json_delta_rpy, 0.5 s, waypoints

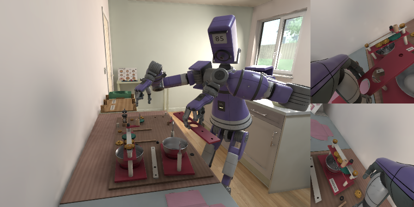R 528 -225 274, 0 0 -100, 100 -1 0, 49, tips 15 3 124, 14 90 125, 6 43 74, -10 40 66. L 515 132 254, 0 2 -100, -96 28 0, 48, tips 15 -16 124, 24 -79 125, 6 -79 126, -10 -43 56. Base. Camera 1086 544 542, -62 -73 -28, -76 65 0

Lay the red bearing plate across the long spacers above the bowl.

{"right": {"position": {"x": -0.2, "y": 0.1, "z": 0.1}, "thumb": {"thumb_x": 0.1, "thumb_y": 0.1, "thumb_z": 0.0}, "index": {"index_x": 0.0, "index_y": 0.1, "index_z": 0.0}, "middle": {"middle_x": 0.0, "middle_y": 0.0, "middle_z": -0.2}, "ring": {"ring_x": 0.0, "ring_y": 0.0, "ring_z": 0.1}}, "left": {"position": {"x": -18.4, "y": -112.9, "z": -38.0}, "rotation": {"roll": 0.8, "pitch": 0.4, "yaw": -20.8}, "grip": 0.35, "thumb": {"thumb_x": 3.0, "thumb_y": -33.2, "thumb_z": -9.1}, "index": {"index_x": -1.0, "index_y": 17.7, "index_z": -3.0}, "middle": {"middle_x": -0.8, "middle_y": 16.6, "middle_z": -4.6}, "ring": {"ring_x": 0.0, "ring_y": -0.1, "ring_z": 0.0}}, "base": {"forward": 0.0, "left": -0.3, "turn_left": 0.0}}
